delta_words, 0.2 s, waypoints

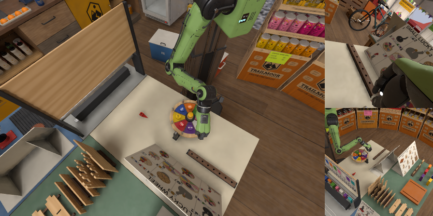R 150 733 229, -11 99 -11, -3 -11 -99, 5, tips 15 37 124, 23 56 125, 7 58 125, -10 42 57. Base. Camera 849, -6 89 46, 100 6 0

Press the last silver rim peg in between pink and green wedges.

R right 42 down 7 away 91 tipaway 1 ccw 13 close 5t501508498i500499500m499495498r500501499
